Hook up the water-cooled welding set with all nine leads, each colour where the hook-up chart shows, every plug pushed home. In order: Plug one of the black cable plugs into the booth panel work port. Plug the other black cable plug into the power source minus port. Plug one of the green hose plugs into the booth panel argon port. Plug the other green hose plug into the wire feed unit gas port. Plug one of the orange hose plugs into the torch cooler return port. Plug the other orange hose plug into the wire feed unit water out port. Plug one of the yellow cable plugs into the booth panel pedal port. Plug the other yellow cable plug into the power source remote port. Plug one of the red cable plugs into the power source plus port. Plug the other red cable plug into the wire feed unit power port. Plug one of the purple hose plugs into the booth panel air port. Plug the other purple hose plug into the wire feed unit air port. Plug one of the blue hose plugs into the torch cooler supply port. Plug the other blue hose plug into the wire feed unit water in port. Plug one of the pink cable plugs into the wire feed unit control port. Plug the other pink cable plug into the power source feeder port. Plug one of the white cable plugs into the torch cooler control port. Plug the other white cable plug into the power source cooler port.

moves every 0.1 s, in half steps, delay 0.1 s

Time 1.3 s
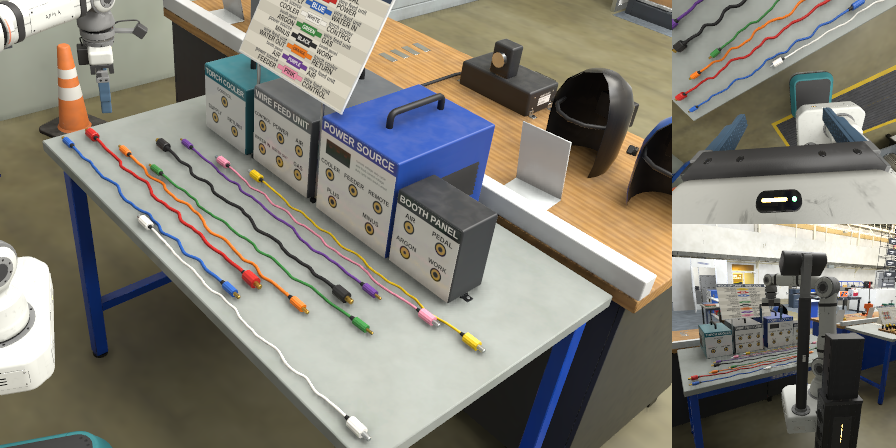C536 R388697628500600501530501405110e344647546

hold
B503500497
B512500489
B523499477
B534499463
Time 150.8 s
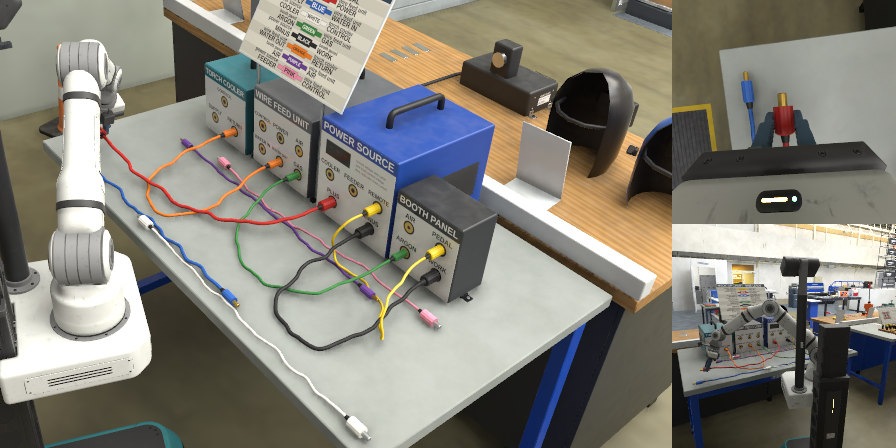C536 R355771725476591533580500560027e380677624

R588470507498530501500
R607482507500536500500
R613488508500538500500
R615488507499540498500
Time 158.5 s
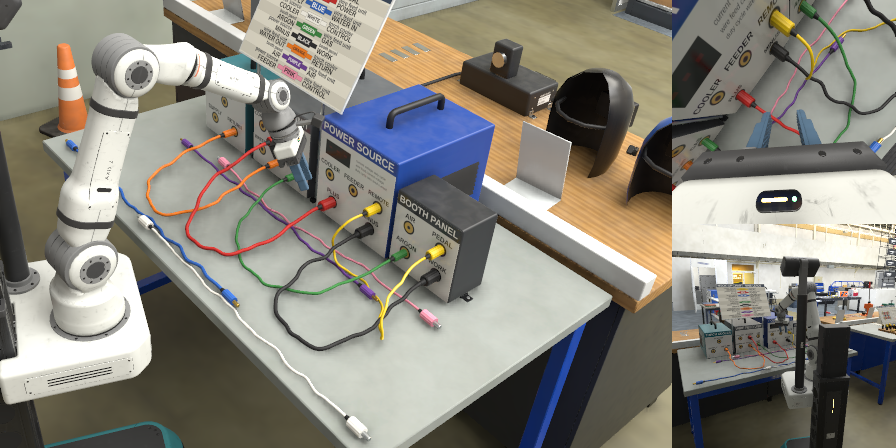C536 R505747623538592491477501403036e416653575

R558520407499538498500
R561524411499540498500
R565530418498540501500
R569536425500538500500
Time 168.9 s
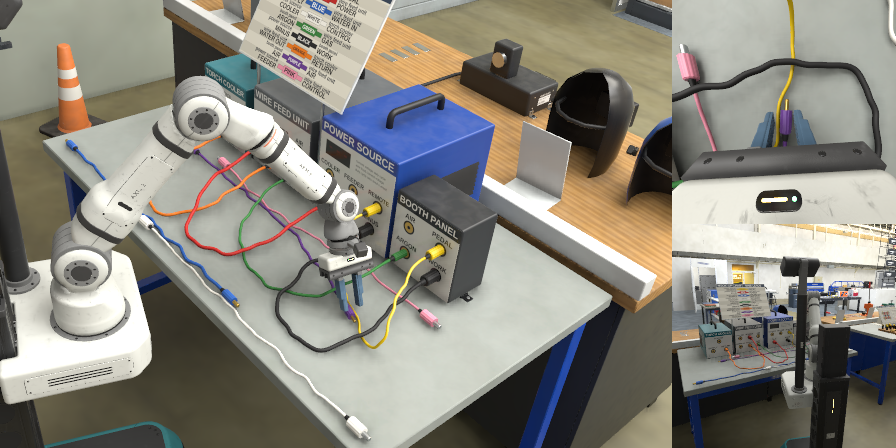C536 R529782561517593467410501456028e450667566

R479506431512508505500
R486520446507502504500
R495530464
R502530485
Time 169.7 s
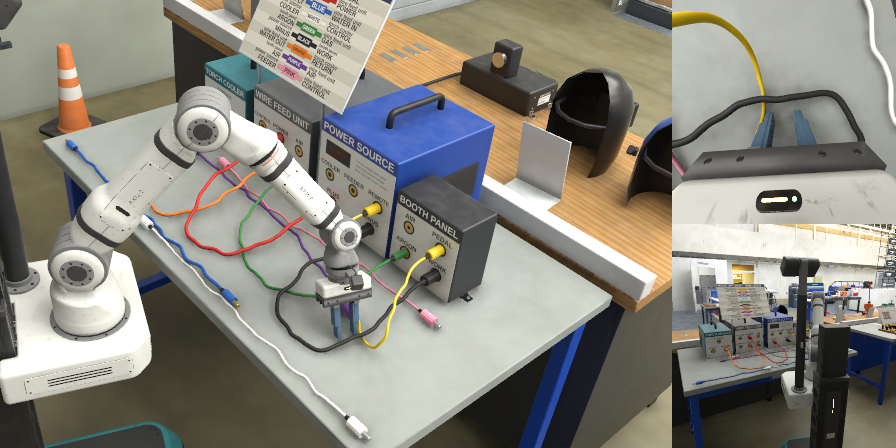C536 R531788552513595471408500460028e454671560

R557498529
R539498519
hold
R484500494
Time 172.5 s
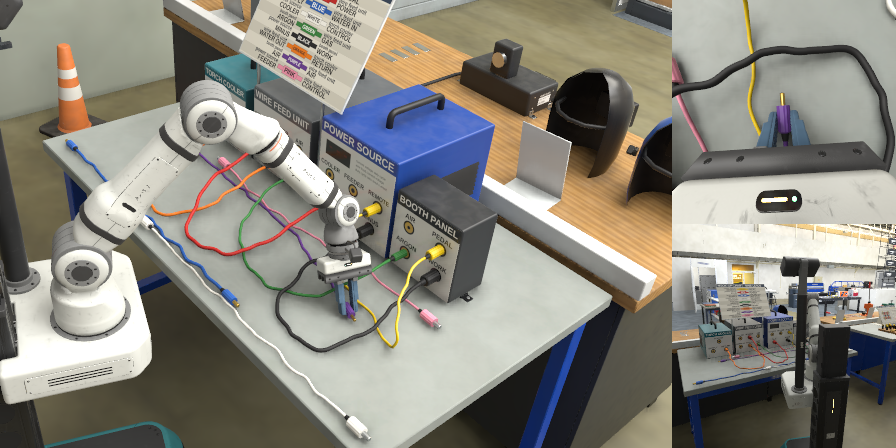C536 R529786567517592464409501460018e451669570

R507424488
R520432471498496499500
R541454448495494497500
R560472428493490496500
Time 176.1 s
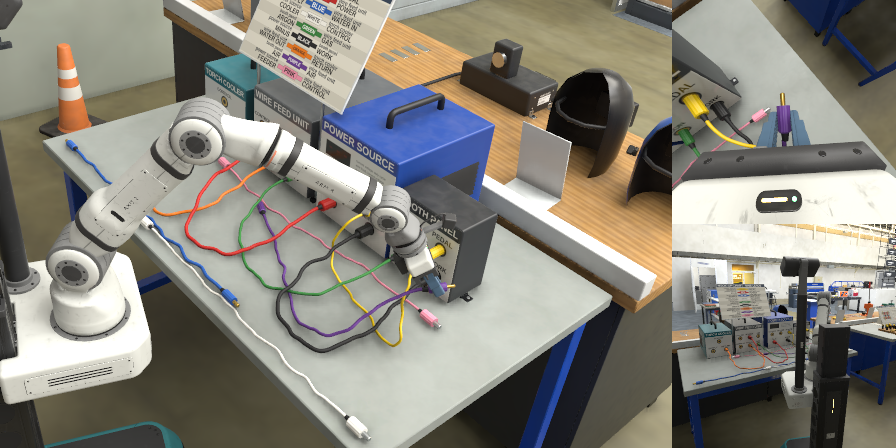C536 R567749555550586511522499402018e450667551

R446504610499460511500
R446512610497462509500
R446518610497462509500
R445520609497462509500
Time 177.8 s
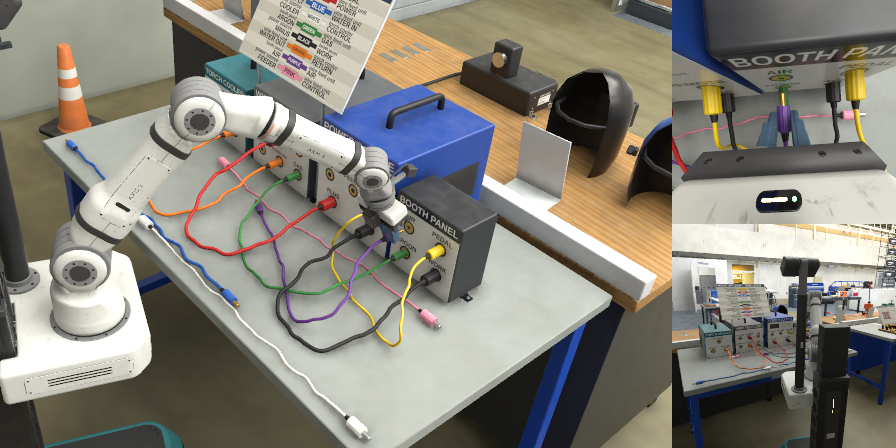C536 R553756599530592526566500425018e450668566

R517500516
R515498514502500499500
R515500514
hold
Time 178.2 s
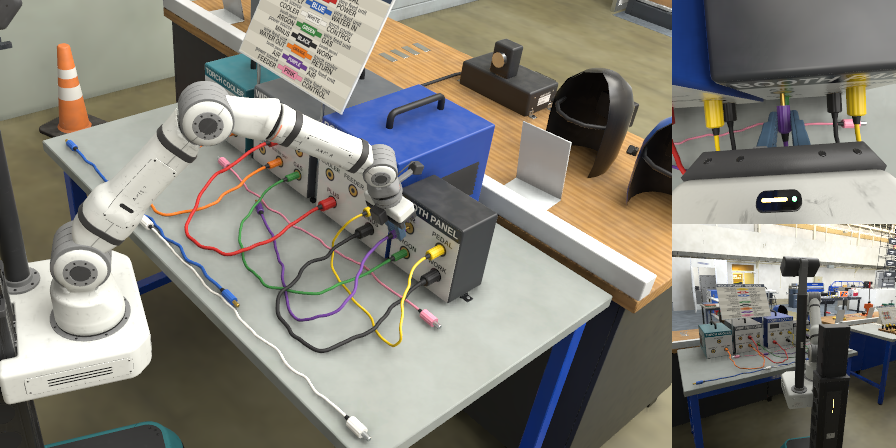C536 R555756602530592527566501425018e453670567

R503498503
hold
hold
hold
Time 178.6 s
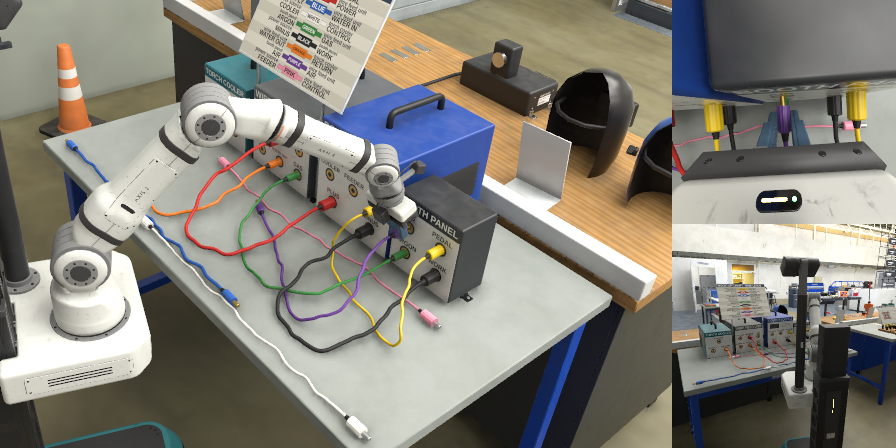C536 R556756602530592527566500425018e453670567

R514498512
R525498522
R528500525
R523500522
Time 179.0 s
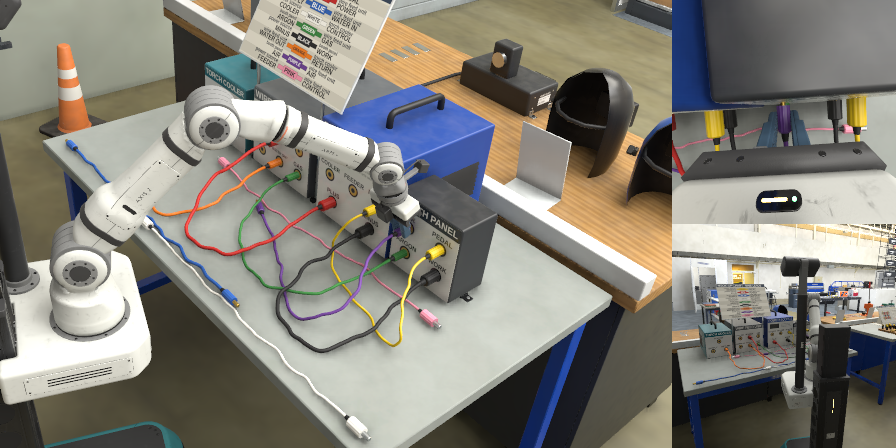C536 R558756604528592526566501425018e456673568

R523500522
R517498514
R508498506503500495500
R499500498
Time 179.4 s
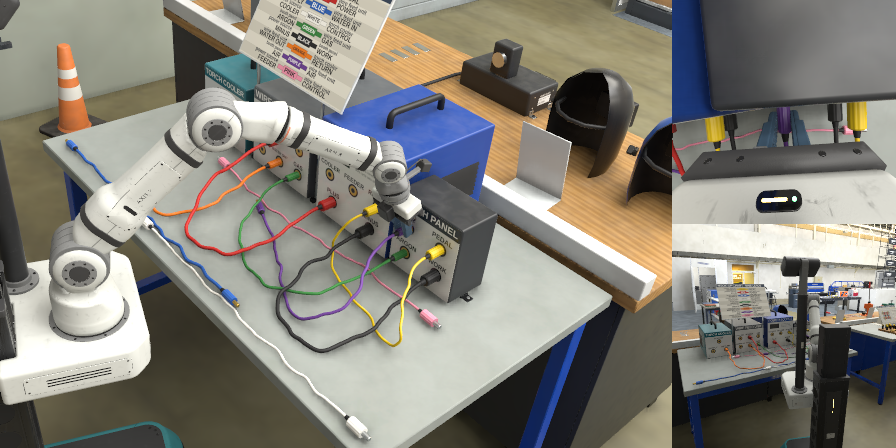C536 R558757604529592526566501425018e456673569

R497498497
R497498497
hold
hold
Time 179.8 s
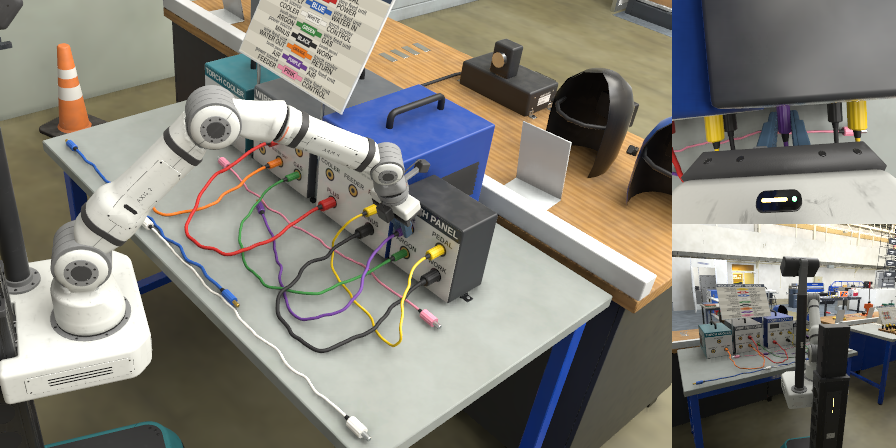C536 R558757604530592527566500425018e455672568

R497498497500500500511
hold
hold
hold
R498494499
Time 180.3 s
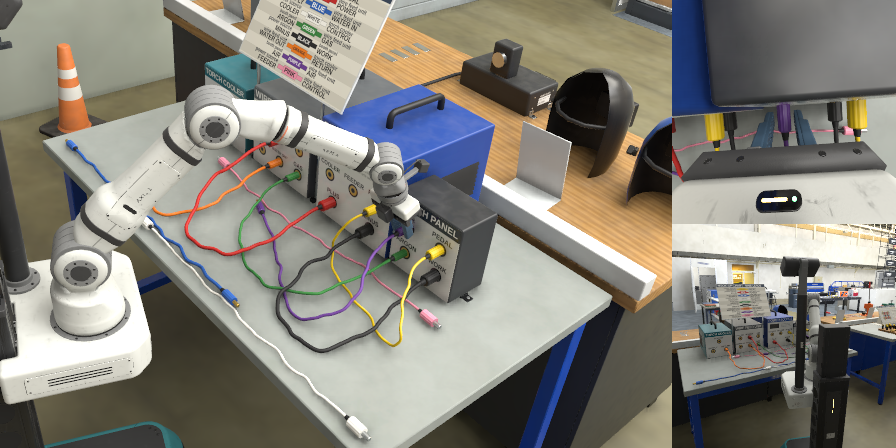C536 R558756604530592527566500425029e455672568

R494480495
R487462491500498500500
R478444490
R460446499500492500500
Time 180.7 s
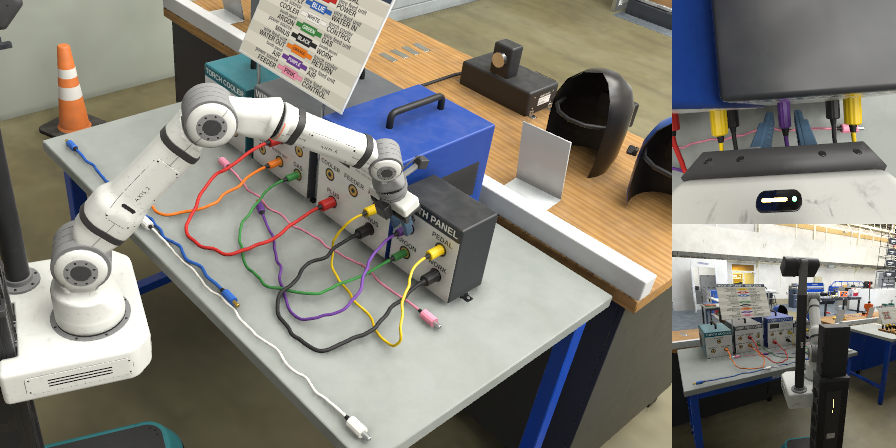C536 R556751603530592527567500425029e451669567

R443462519500482500500
R425490543500472500500
R412512562500464500500
R404524571500460500500
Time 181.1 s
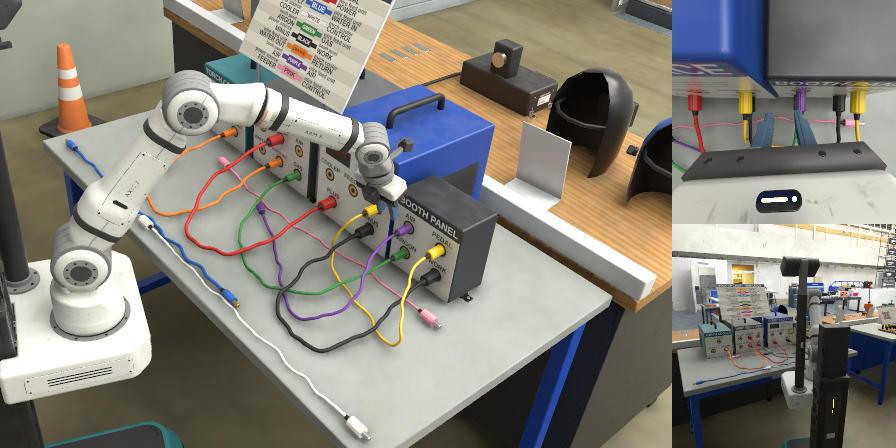C536 R542746610525591532579500438029e442662567

R401528572500458500500
R402528571501458502500
R402526571501458502500
R402526569500458500500
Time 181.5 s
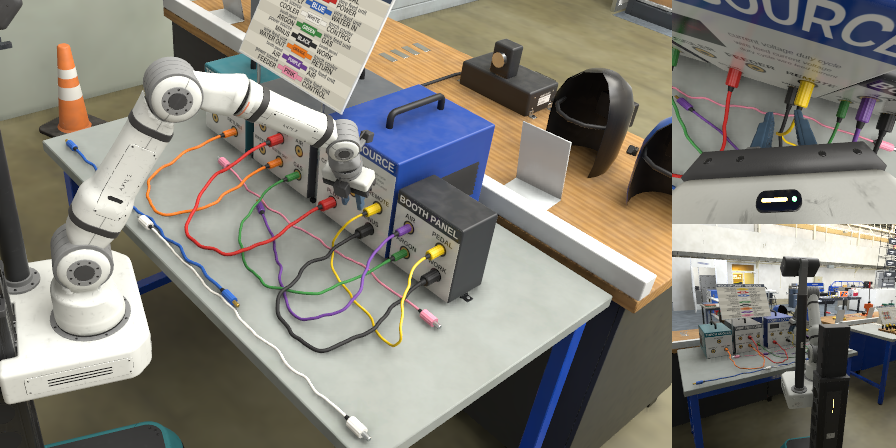C536 R522752625515592537593500464029e435659571

R400528570500458500500
R400528570500458500500
R400528570501460502500
R400526570501460502500
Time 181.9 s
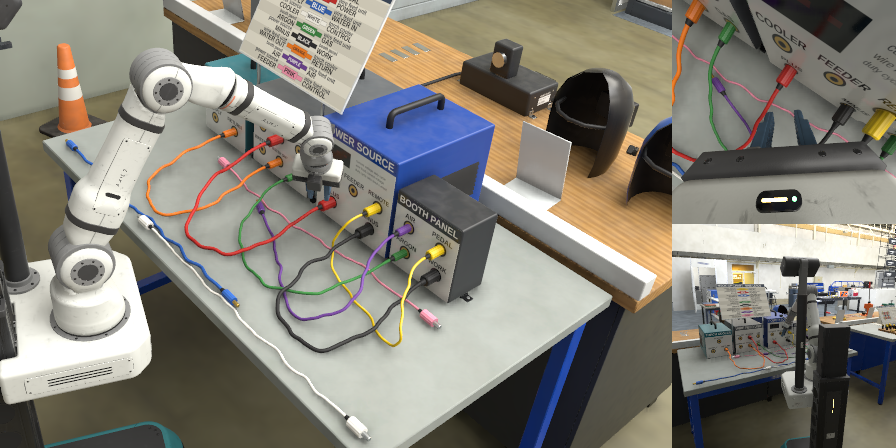C536 R504757637505592540599499489029e429657575

R402526569502458499500
R403526567502460499500
R406526564501462502500
R420522553501468502500
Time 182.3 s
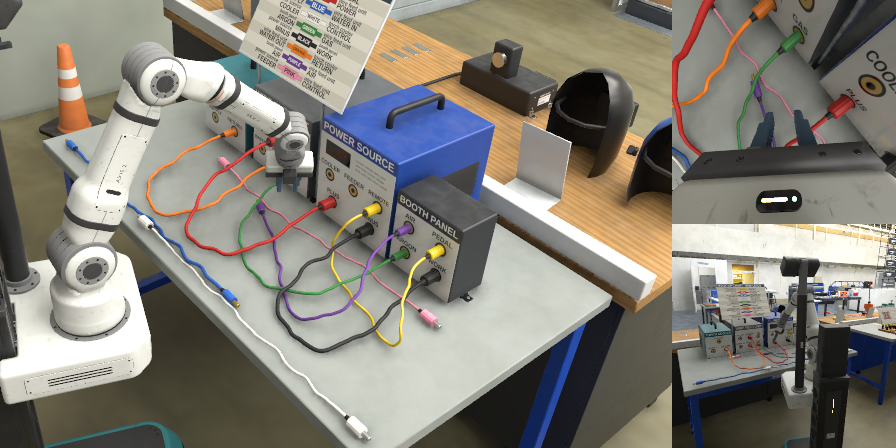C536 R482763653493592540598499520029e425658581

R446516537500476500500
R470508519500486500500
R486502510
R495500504501498502500
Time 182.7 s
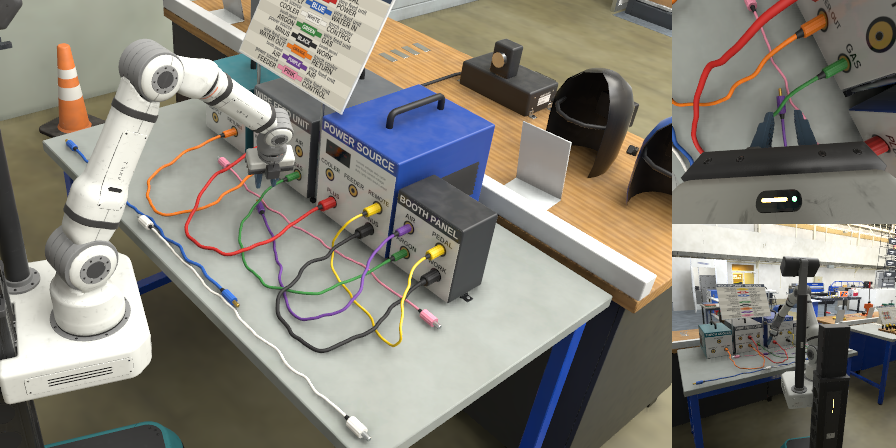C536 R474766658488592538595499531029e424658584

R498500501
hold
hold
R503510491500502500497
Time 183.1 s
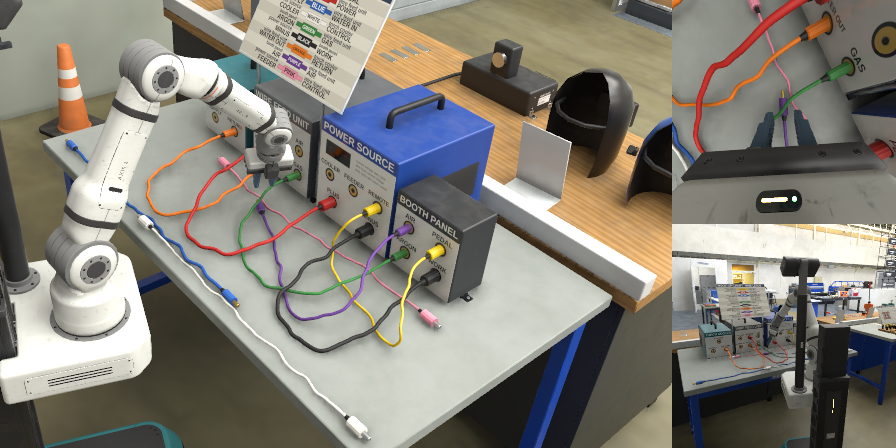C536 R473766659488591538595500532029e424658585

R508522479500504500500
R511538467500506500500
R512548463499506498500
R508558472
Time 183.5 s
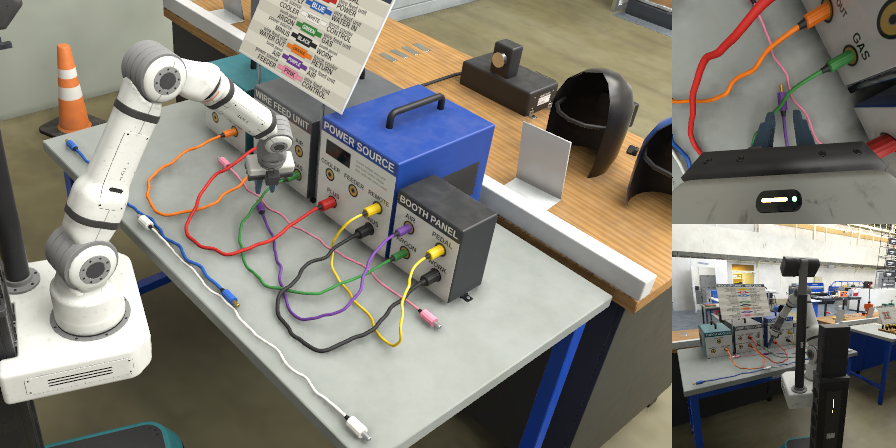C536 R475773653489591539596499528026e427659584

R504562486
R498560501500502500500
R495552512
R490536524
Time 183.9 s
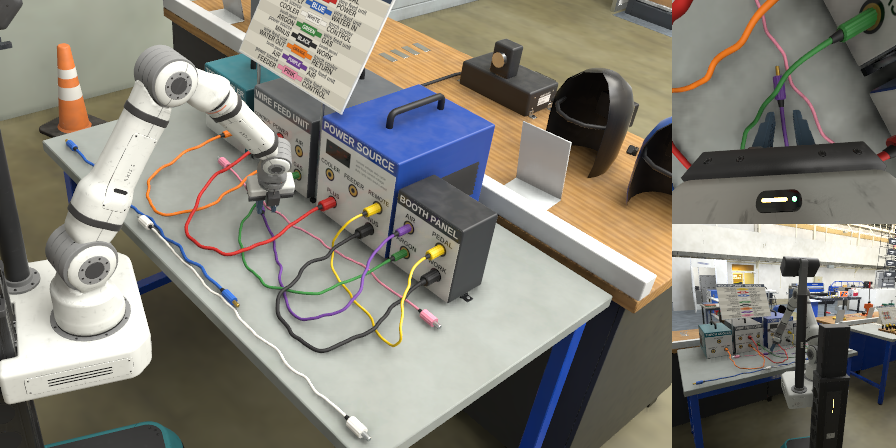C536 R476784652490592539596499527026e432663588

R488524535
R485512540
R486506538
R490502528
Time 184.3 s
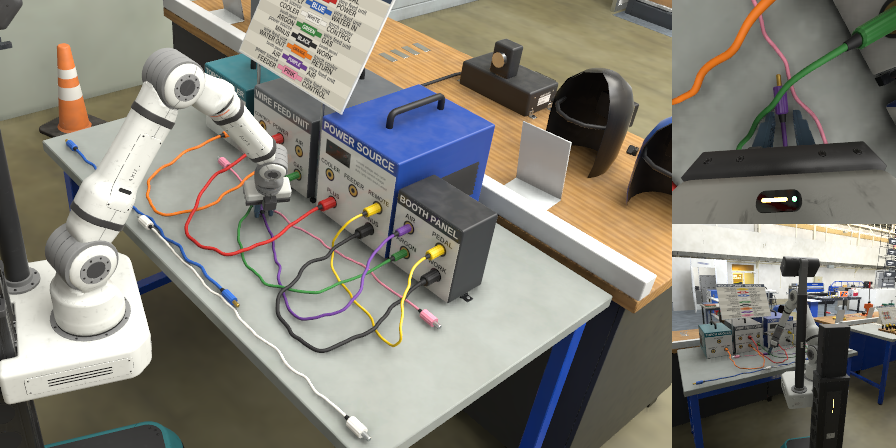C536 R473788659490592539596499527026e433666593

R494502521
R496502514
hold
R499502504
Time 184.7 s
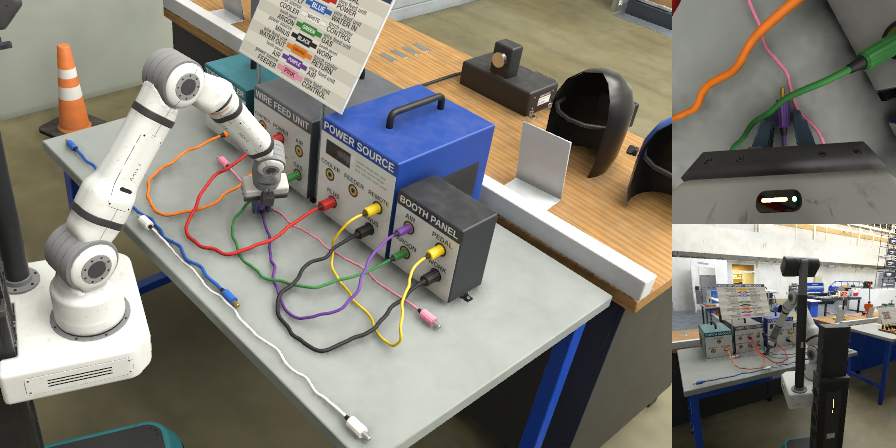C536 R472788662490592539596499527026e432666595

hold
hold
R499502502500500500474
hold
hold
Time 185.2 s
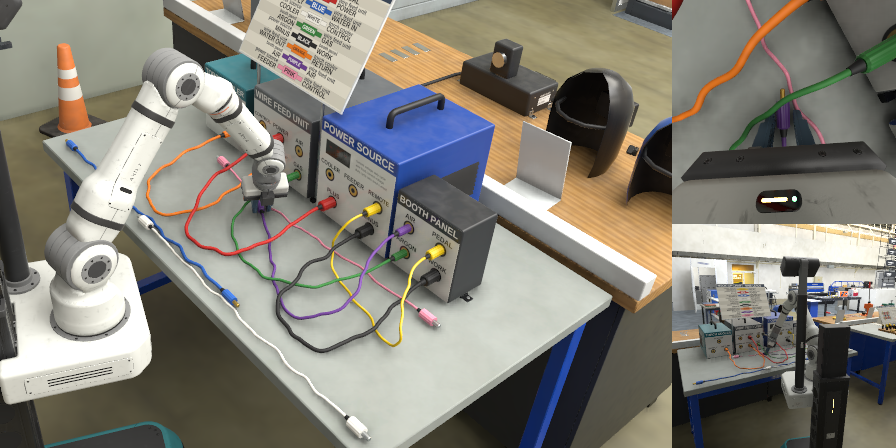C536 R472788662490592539596499527020e432666595

hold
R503500495
R506500484
R513496467
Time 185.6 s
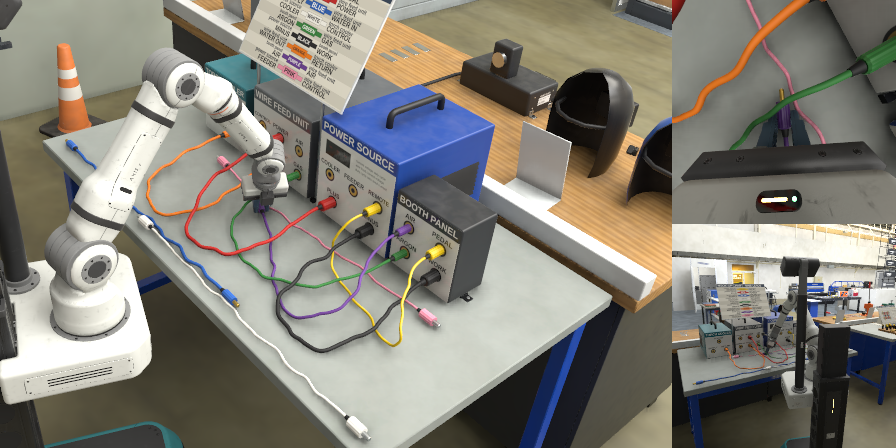C536 R472788662490592539596499527018e433666594

R519494446
R523482439
R522468441
R517448453
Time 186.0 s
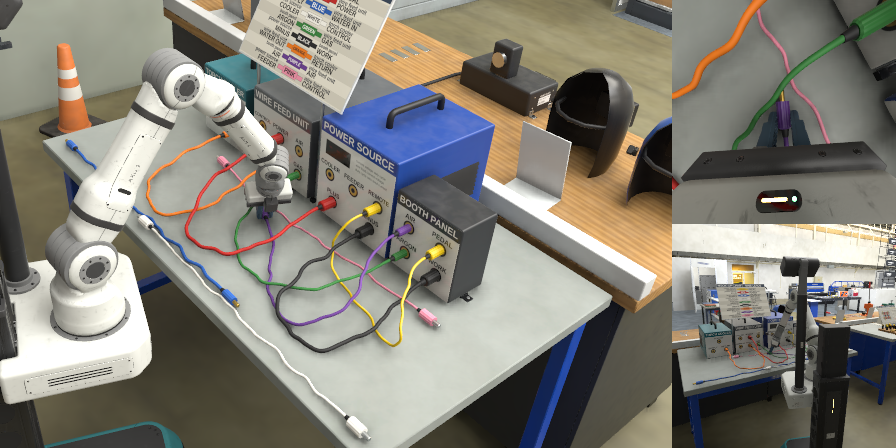C536 R477785650490591539596499527018e433663587

R509428468
R504420484500504500500
R501426498500510500500
R503444510500518500500
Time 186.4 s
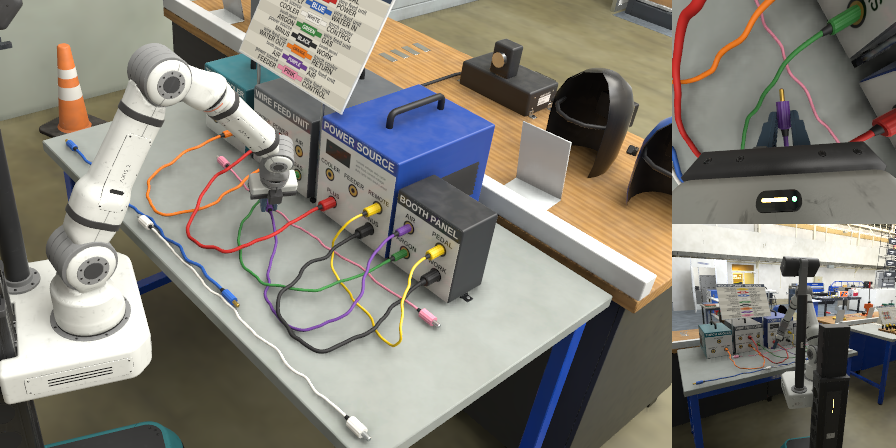C536 R478770646491591540597499524018e426657580

R503462522500528500500
R501474531500536500500
R500480535498540501500
R500484535500540500500
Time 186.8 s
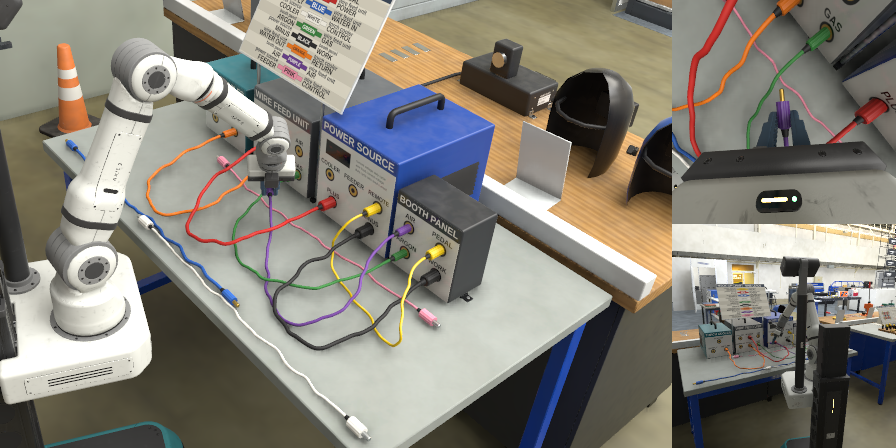C536 R478764651499591541600499505018e421655579

R502484535500540500500
R502484533500540500500
R502482533500540500500
R501484531501540502500
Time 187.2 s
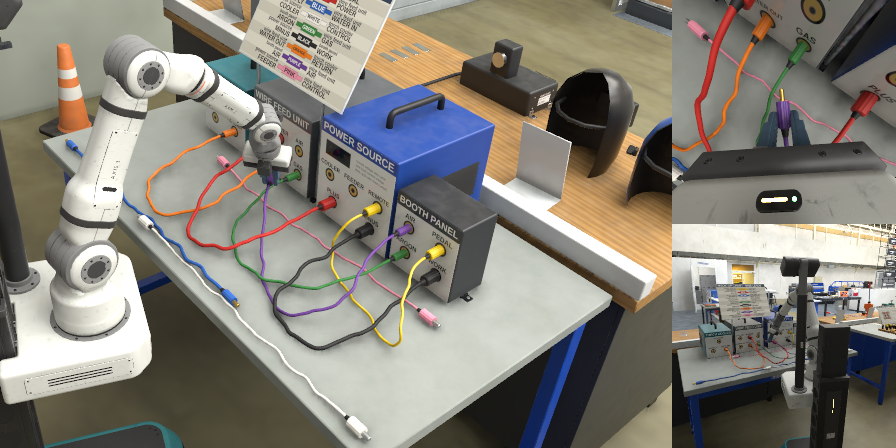C536 R478761658510591539597499477018e418655581

R501484531501542502500
R501484531500542500500
R502484533500542500500
R502482533500540500500
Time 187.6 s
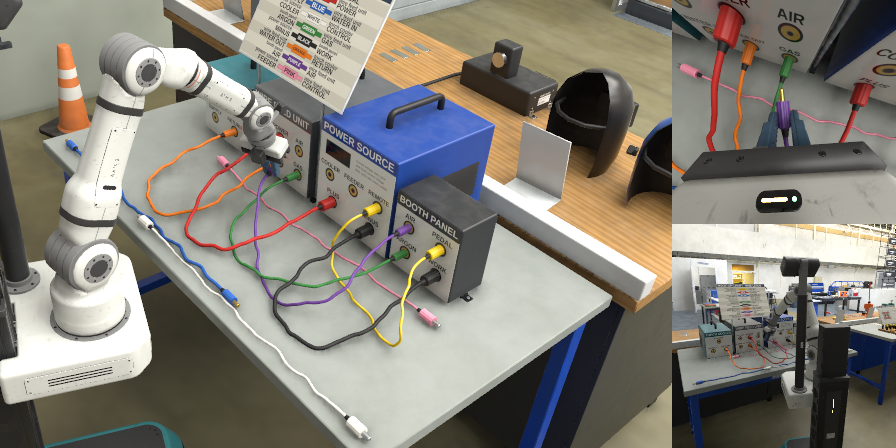C536 R479758664520591535587500450018e415655584

R501484531500540500500
R505488530500536500500
R509496531500530500500
R515504529501520502500
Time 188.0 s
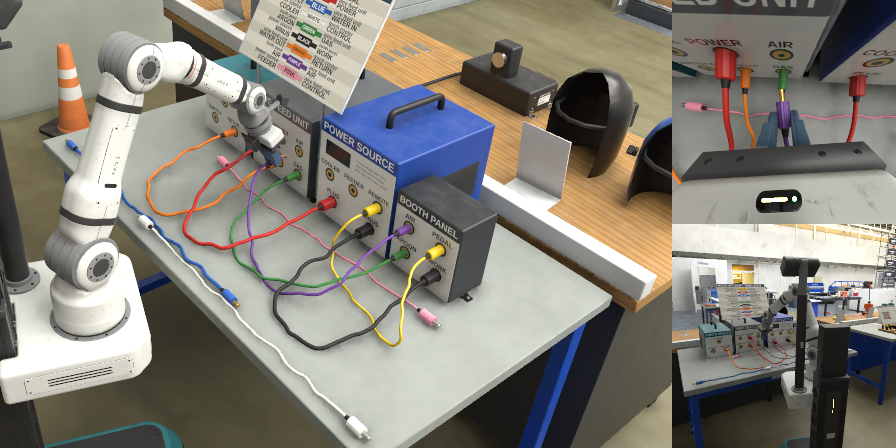C536 R479755671528592529571500429018e415657589

R517508522501512502500
R512508513
hold
hold
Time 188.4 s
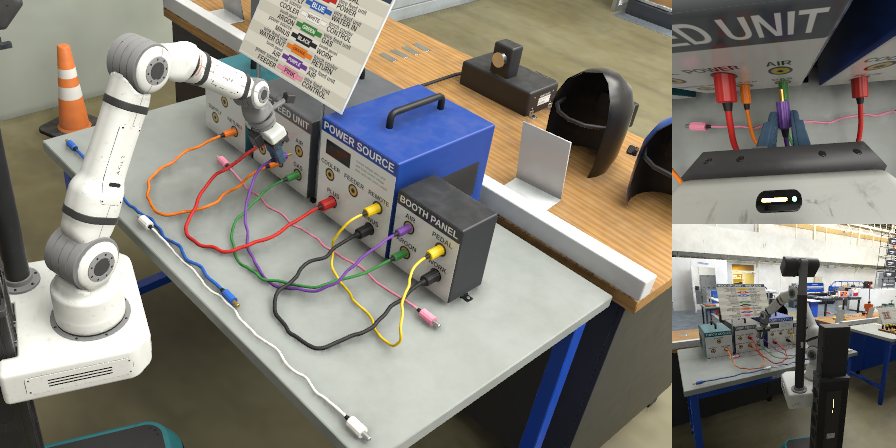C536 R482757675529592527565501424018e417659592

hold
hold
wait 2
R511498507498500499500
R519496515
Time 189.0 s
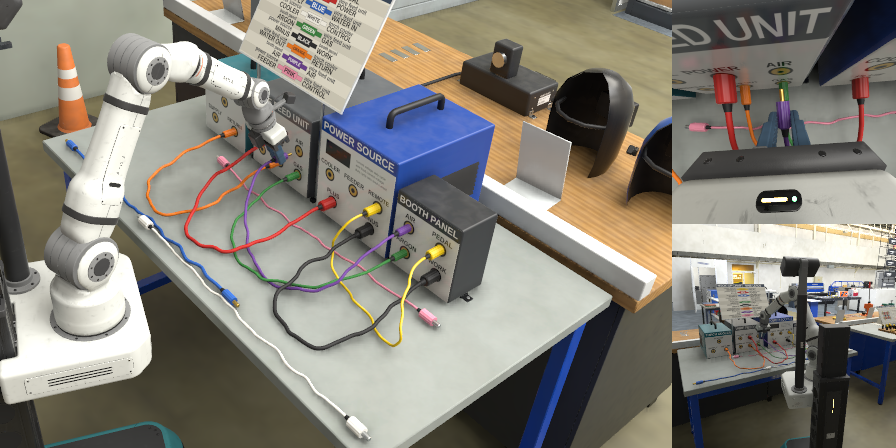C536 R483757675530592527565501424018e418659592

R520498519
R517498516
R517498514
R516498512
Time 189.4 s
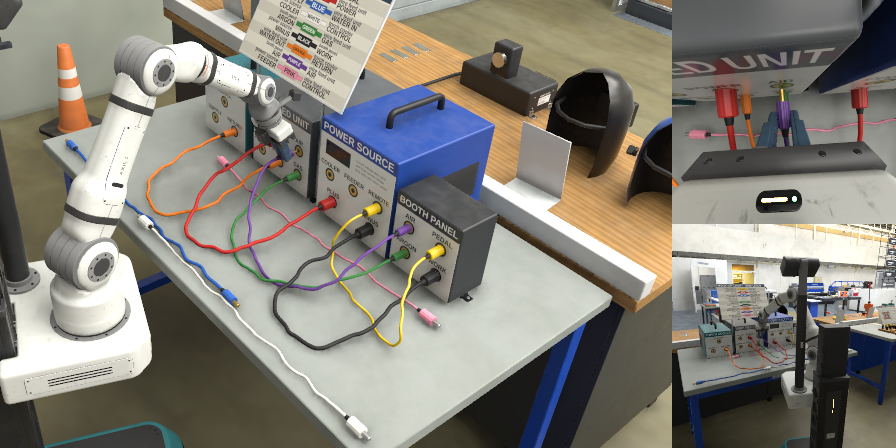C536 R487756679530592526565500424018e420661595

R511500509
hold
hold
R512498513
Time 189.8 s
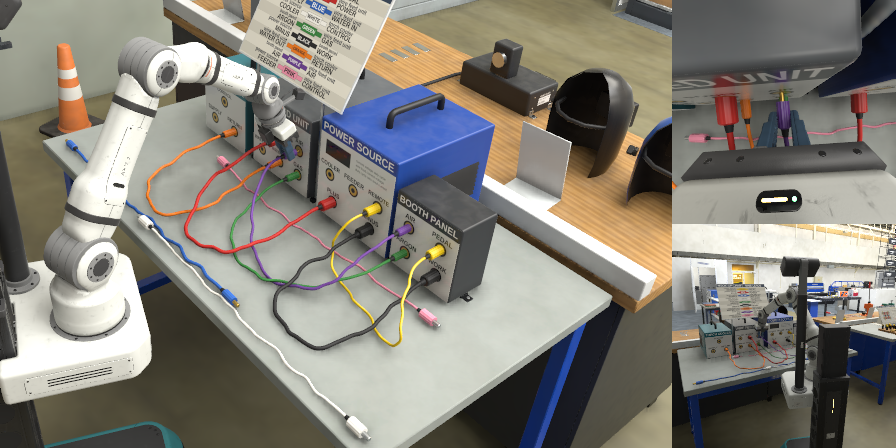C536 R488756679530592525565500424018e421662596

R523498522500502500500
R529498527
R526498524
hold
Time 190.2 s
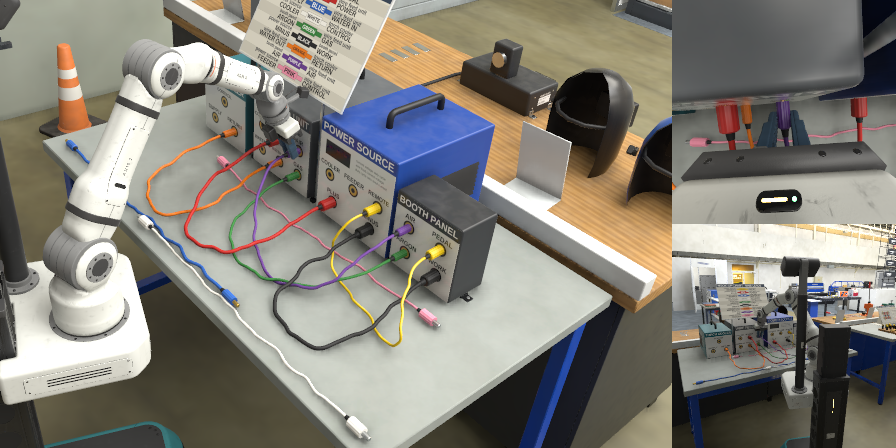C536 R490756681528593523565500424018e424665599

R517498516
R509498508
R500498500
R498498499
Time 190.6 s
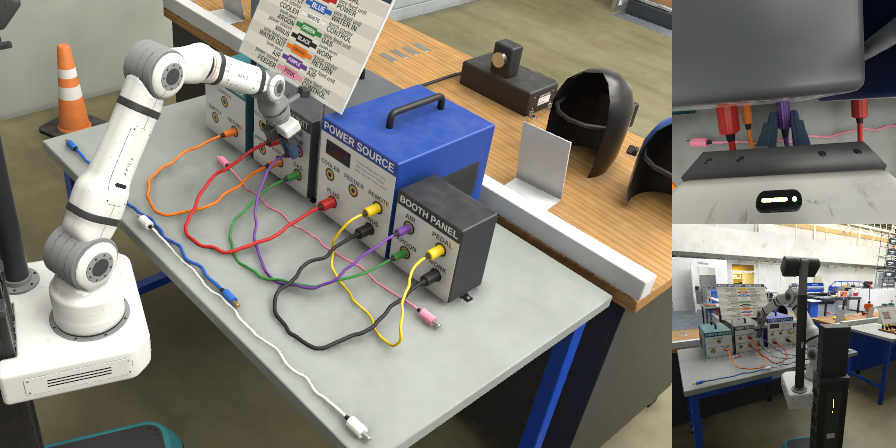C536 R490756681529592524565500424018e423664598

hold
hold
R498498499500500500511
hold
hold
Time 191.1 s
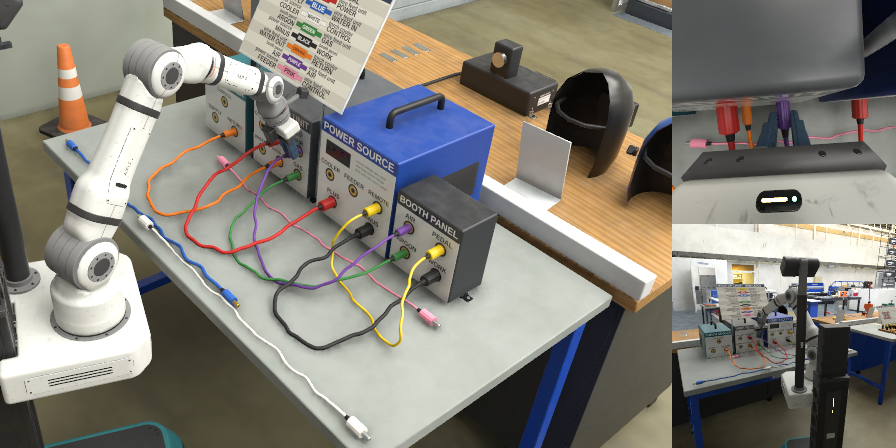C536 R490756681530592525565500424023e423663598

R499498498
R499498498
R497488497
R492474494
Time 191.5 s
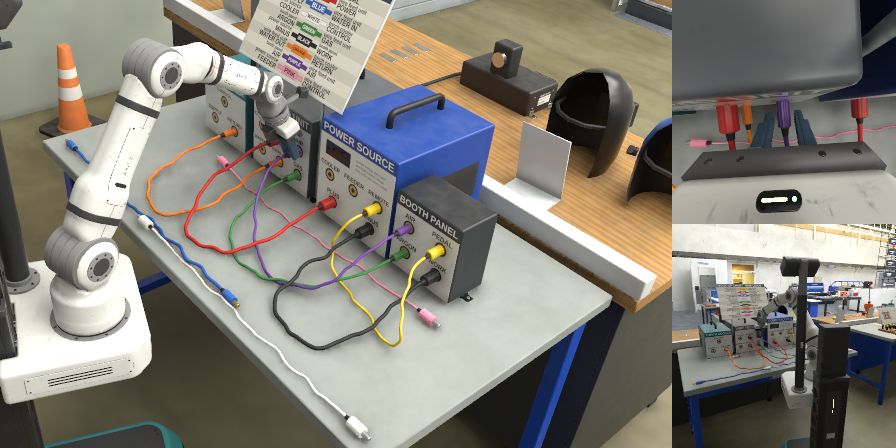C536 R489756681530592525565500424029e422663597

R483452491500498500500
R472438490500496500500
R451442496500490500500
R431458508500484500500
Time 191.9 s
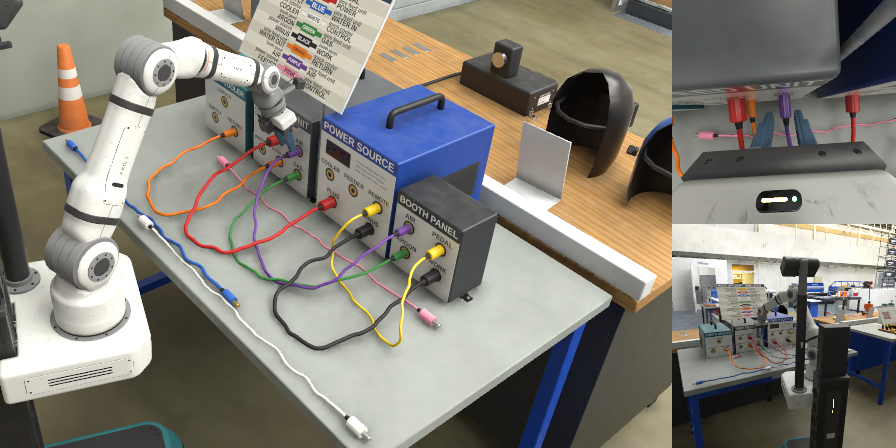C536 R484745679529592526567500426029e417659592

R411476523500476500500
R397488531500472500500
R387494534501470502500
R388496536501468502500
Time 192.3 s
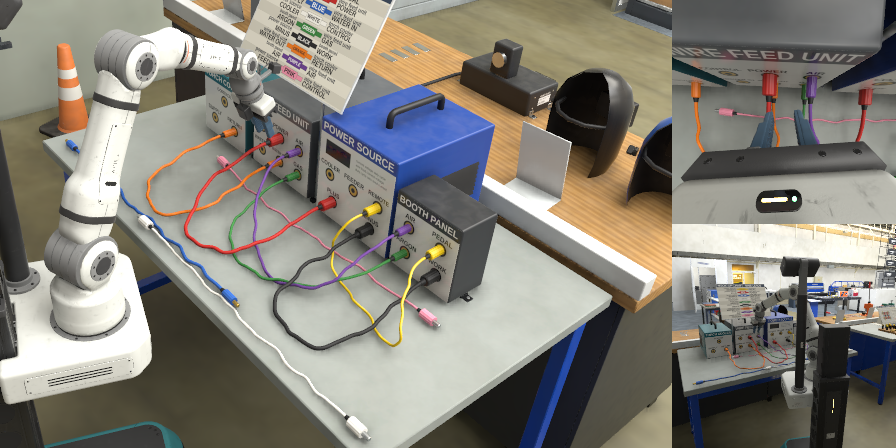C536 R464741685524592531580500439029e409655589

R389500534500468500500
R390504535500468500500
R387512534500468500500
R390520535501468502500
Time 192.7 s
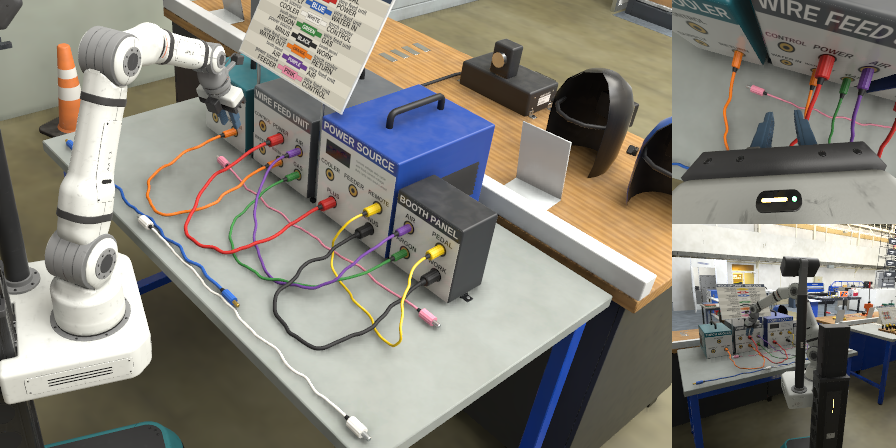C536 R441742692517592536591499459029e402654589

R390524535501468502500
R391524533501468502500
R389524534500468500500
R389524534501468502500
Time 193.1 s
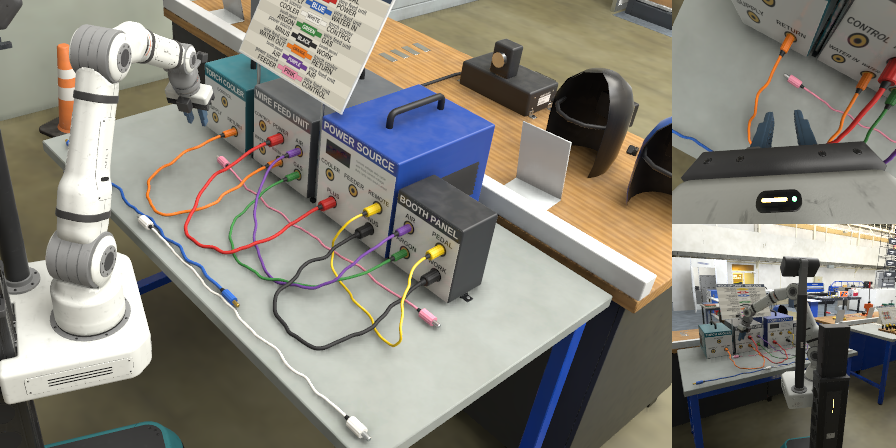C536 R418747699508592538598499480029e397655593

R389524534501468502500
R391524533501468502500
R390522531500468500500
R390524531500468500500
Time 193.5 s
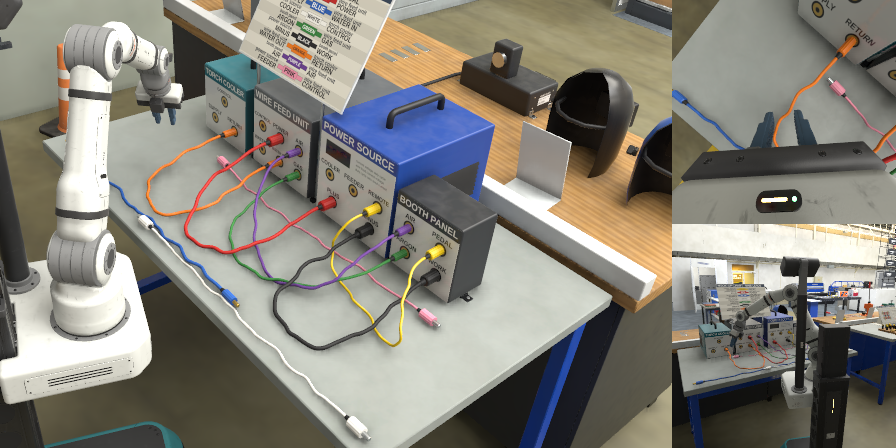C536 R399752705500592539600500499029e392658599

R391524533501468502500
R391528533501468502500
R393532532501468502500
R394536530500468500500
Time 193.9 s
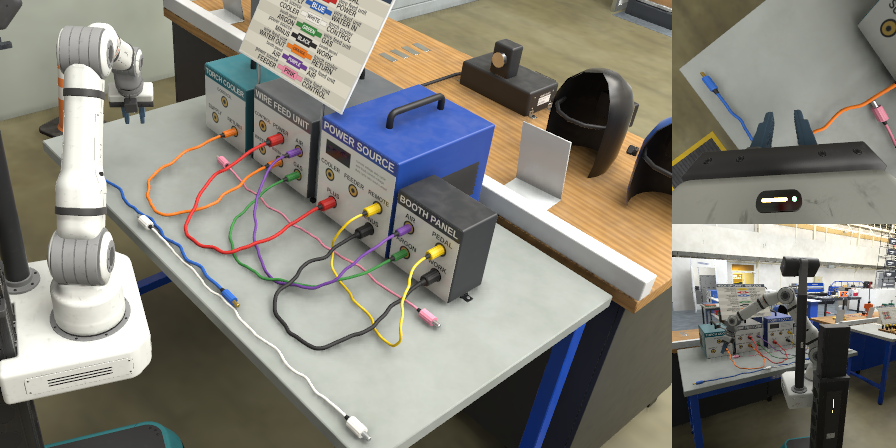C536 R374758712491592538597500525029e386662607

R396540529500468500500
R396544529501468502500
R396546529501468502500
R398546529501470502500
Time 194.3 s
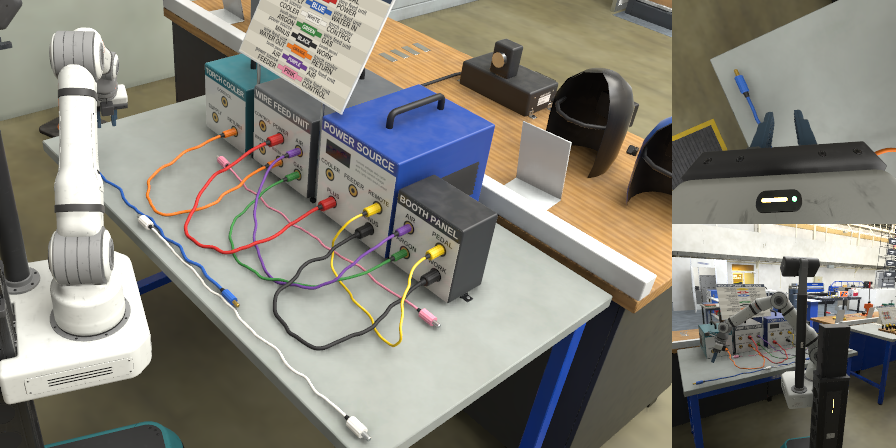C536 R352767718482592535589500546029e378670616

R402544528501470502500
R409540525501472502500
R432530518502478501500
R455520511502486501500
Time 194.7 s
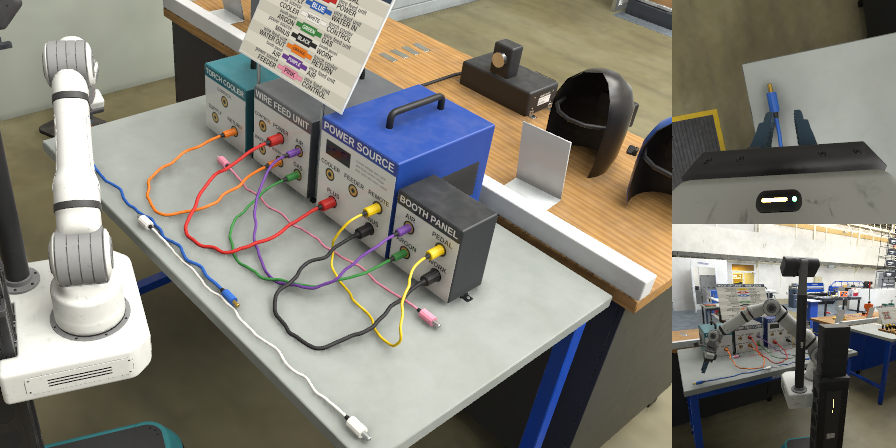C536 R334775723476592531579500562029e370679625

R478508504
R490502503500498500500
hold
R500500500
